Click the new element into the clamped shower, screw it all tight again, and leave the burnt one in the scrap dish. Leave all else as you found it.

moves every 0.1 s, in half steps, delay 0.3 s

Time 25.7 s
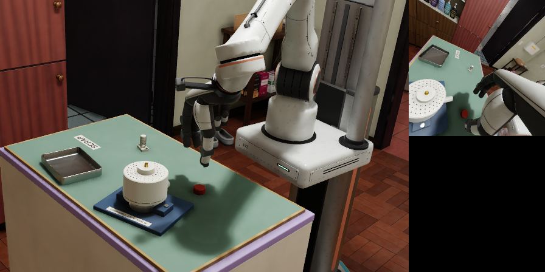C524 R504626525500600500468500595080t521516677i533617678m509618678r486557589l469557581e559534587

R428498454500502500500
R431510457500502500500t500499500l501499501
R436520459499502503500
R448534467499502503500
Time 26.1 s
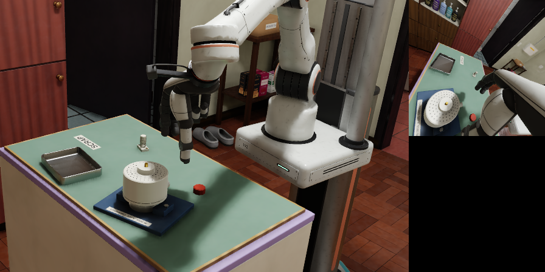C524 R491620516500600500469500595111t522500677i534633678m509633678r486557593l469556584e553540579

R465544477498502501500
R480548489
R493544499
R499534503
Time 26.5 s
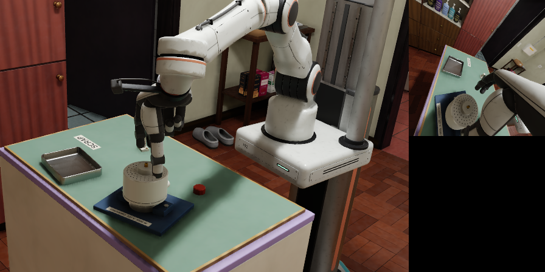C524 R480624508501600501471499596112t521500677i534633678m509633678r486557594l470555584e544553567

R501518502
R501506502498502501500
hold
hold
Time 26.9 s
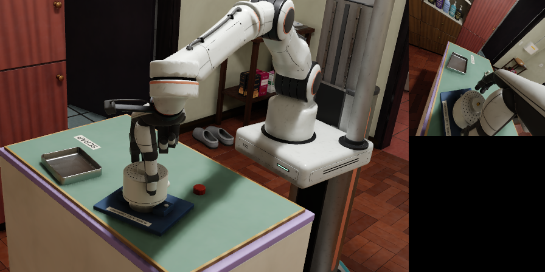C524 R477634506500600501472500596112t521500677i534633678m509633678r486557594l470555584e542557565

Rt500502500i500498500m500497500
R501498502t500504500i500495500m500495500
R501498502501498502500m500495500
Rt500504500i500495500m500495500
Rt500504500i500495500m500495500
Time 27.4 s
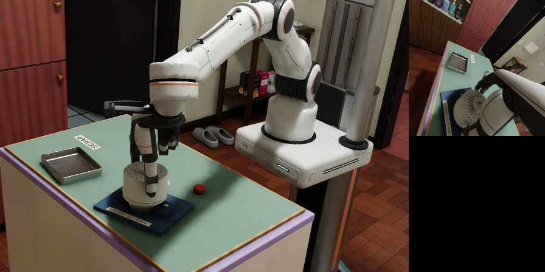C524 R477635506500600500472500596112t522500677i534633678m509633678r486557594l470555584e542557565

R499498503i500495500m500495500
Rt500504500i500495500m500495500
Rt500504500i500495500m500495500
Rt500499500i500495500m500499500
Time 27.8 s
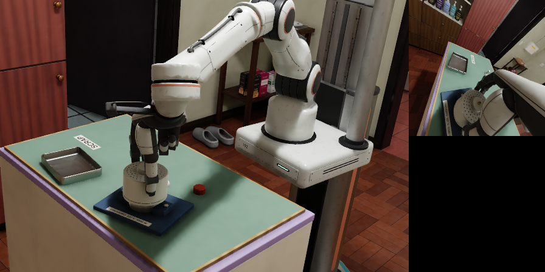C524 R477635506500600500472499596098t522506677i533625678m509625678r486557594l470555584e542557565

Rt500503500i500499500m500499500
Rt500509500i500497500m500496499r500500497l500501497
Rt500516500i499494500m500493499r500500496l501500496
Rm500493499r500500496l501501496
R501494504t500516500i499491500m500491499r500500496l501501496
R501478504r500500496
R501458502t501516500r500501496l500501497
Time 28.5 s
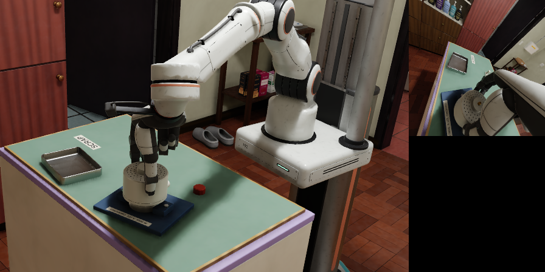C524 R477635506500600500472499596092t522508677i534622678m509622678r486557591l470556582e542557565

R501442502497498499500r500501496l500501497
R501434502499496498500
R501430504500496500500r500501496l500501497
R507434501500496500500
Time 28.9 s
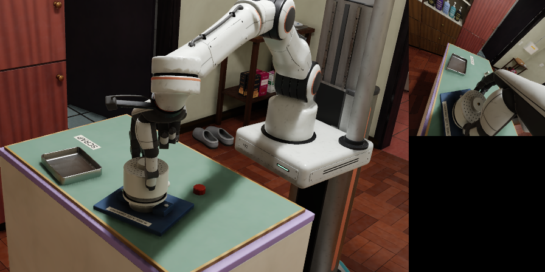C524 R477631506499600500472499596091t521509677i533621678m509621678r486557586l470557578e542556565

R535446495500494500500
R566464487500494500500r499502498l500501498
R589486479501494502500
R599504478503494501500
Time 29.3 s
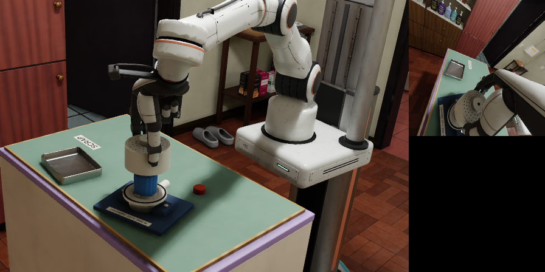C524 R478616506500600499469500595091t521508677i533621678m509621678r486558582l469559574e543554567

R597526478502494499500
R591546481499494498500
R580562485499494498500
R570574487499494498500
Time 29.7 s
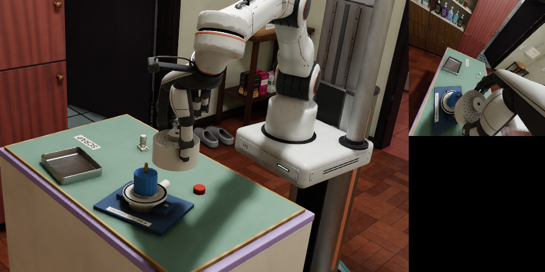C524 R496612501499600500464500593091t521508677i533621678m509621678r486560580l469560572e552549568

R552586490499494498500
R533588496499496498500
R517578500499496498500
R507562501499496498500
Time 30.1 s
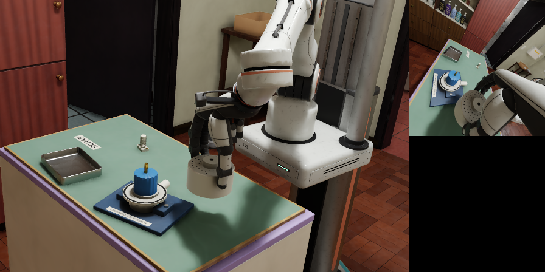C524 R514626497499600500460499592091t521508677i533621678m509621678r486560580l469560572e560547567

R501538504
R499522503
hold
hold
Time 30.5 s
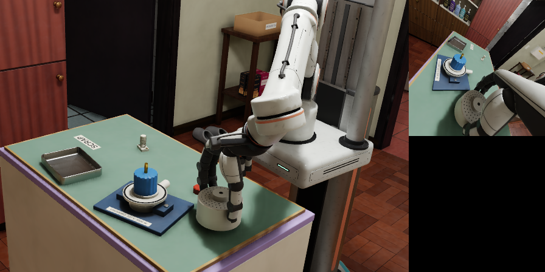C524 R519642496499600501457499590091t521508677i533621678m509621678r486560580l469560572e561550564

hold
Rt501508500i500496500m500496500
R501500504t500501500i500500501m500499500
R501498504t500499500i500501500m500501500
R500492504t500499500i500502500m500502500
R499478503t500498500i500502499m500502500
R501464502t500498500i500503500m500503500
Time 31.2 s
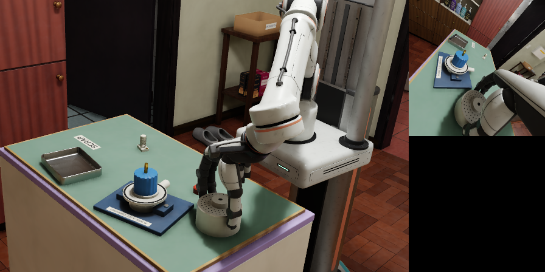C524 R519646496500600500457500590093t521507677i534622679m509622678r486560580l469560572e561550564

R501454502t500494500i500508500m500508500r500499502l501498504
R501454502t500496500r500497509l500498504
R501466502l501497508
R500480504r500499504l500499505
